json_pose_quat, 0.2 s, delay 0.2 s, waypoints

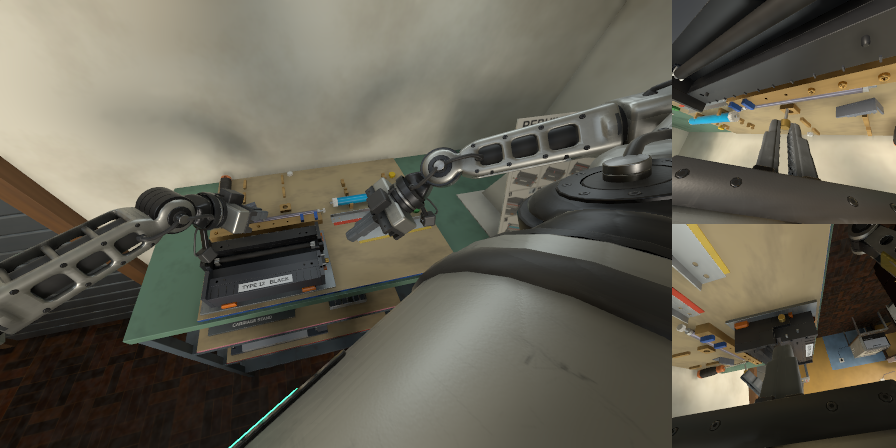R 300 -246 112, 30 64 -71, -90 43 0, 0. L 500 -120 89, 24 -67 -71, 93 36 -3, 10. Base. Head -38 51. Camera 100 -46 498, 50 -38 -78, -61 -79 0
{"right": {"position": [0.300, -0.246, 0.112], "rotation": [0.322, -0.494, 0.781, 0.205], "gripper": 0.000}, "left": {"position": [0.500, -0.120, 0.089], "rotation": [0.308, 0.516, 0.766, -0.227], "gripper": 0.010}, "base": [0.000, 0.000, 0.000], "head": [-0.656, 0.894]}

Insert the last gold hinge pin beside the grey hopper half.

{"right": {"position": [0.299, -0.246, 0.113], "rotation": [0.323, -0.496, 0.779, 0.207]}, "left": {"position": [0.492, -0.064, 0.134], "rotation": [0.208, 0.359, 0.861, -0.293], "gripper": 0.000}, "head": [-0.647, 0.892]}
